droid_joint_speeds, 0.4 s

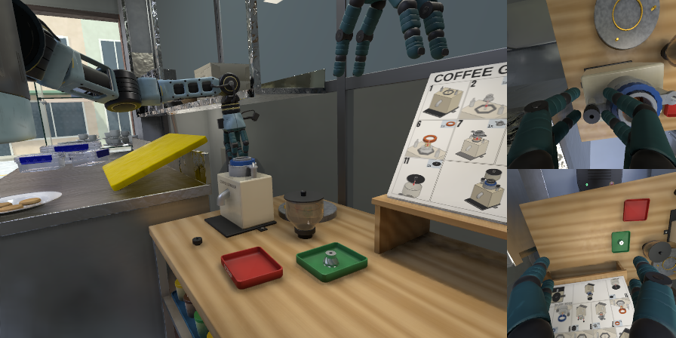R joints 98 12 -74 57 -93 109 136, 564 -78 389, 0 0 -100, 0 100 0, 112, tips 19 -66 131, 19 66 131, -19 66 131, -19 -66 131. L joints 63 61 -55 66 -106 90 -91, 537 498 205, 8 0 -100, -1 -100 -1, 30, tips 19 23 131, 19 -23 131, -19 -23 131, -19 23 131. Torso joints 738. Base. Camera 256 -387 324, 35 92 -18, 93 -36 -6

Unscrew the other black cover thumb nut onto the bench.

[0.00, 0.00, 0.00, 0.00, 0.00, 0.00, 0.00, 0.00, 0.000, 0.000, 0.000, 0.000, 0.000, 0.000, 0.000, 0.000, 0.000, 0.000, 0.000, 0.000, 0.00, 0.01, 0.01, 0.00, 0.02, -0.01, -0.07, 0.73, 0.000, 0.000, 0.000, 0.000, 0.000, 0.000, 0.000, 0.000, 0.000, 0.000, 0.000, 0.000, 0.000, 0.000, 0.000, 0.000]
